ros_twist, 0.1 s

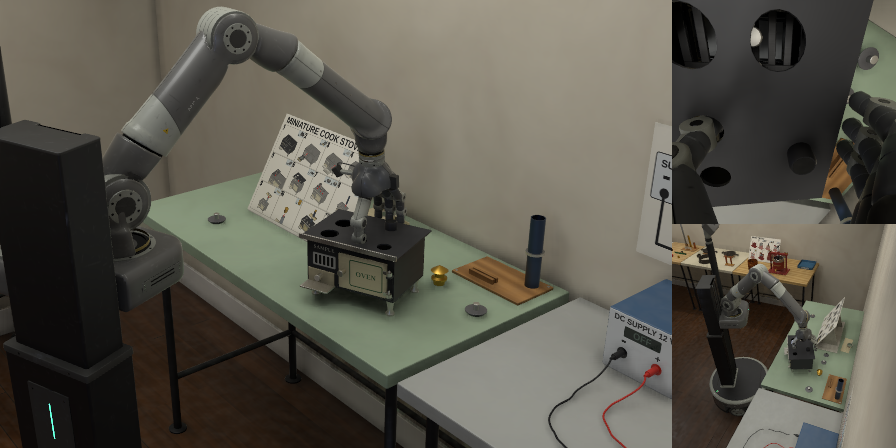R 609 -285 161, 12 0 -99, 99 2 12, 128, tips 0 -77 176, 30 75 178, 0 75 179, -30 75 179. Base. Camera -1129 -1229 1057, 78 47 -41, 52 -86 0

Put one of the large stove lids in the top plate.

twist: {linear: {x: 0.000, y: -0.001, z: 0.007}, angular: {x: -0.05, y: 0.08, z: 0.00}}
gripper: {position: 0.128}
thumb: {thumb_x: 0.000, thumb_y: 0.000, thumb_z: 0.000}
index: {index_x: 0.000, index_y: 0.000, index_z: 0.000}
middle: {middle_x: 0.000, middle_y: 0.000, middle_z: 0.000}
ring: {ring_x: 0.000, ring_y: 0.000, ring_z: 0.000}
cmd_vel: {linear: {x: 0.000, y: 0.000}, angular: {z: 0.00}}
